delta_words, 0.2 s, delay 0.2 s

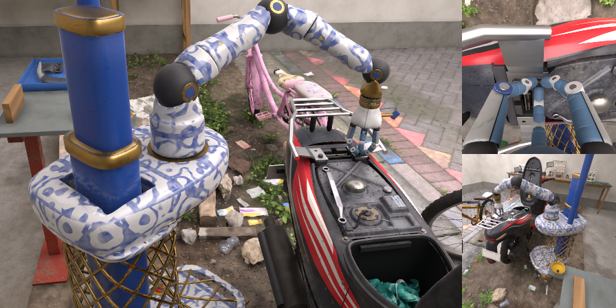R 411 656 1217, -1 100 0, -33 0 -94, 7, tips 0 -12 146, 10 6 145, -10 5 145. Base. Camera 705, 1 49 87, 100 -3 0

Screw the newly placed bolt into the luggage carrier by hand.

R down 1 cw 37 close 7t500508495i491494495m509492494 B500500500
